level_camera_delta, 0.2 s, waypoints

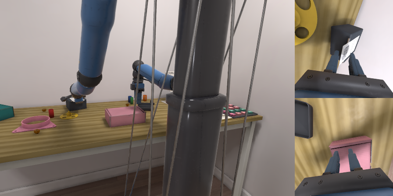R -52 301 1062, 0 100 0, 41 0 -91, 28. L -469 329 1151, -30 51 80, -32 -85 42, 32. Base. Camera 1194, 1 25 97, 100 -3 0

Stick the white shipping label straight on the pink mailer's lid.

R500500500 L499500501500500500468 B500500500
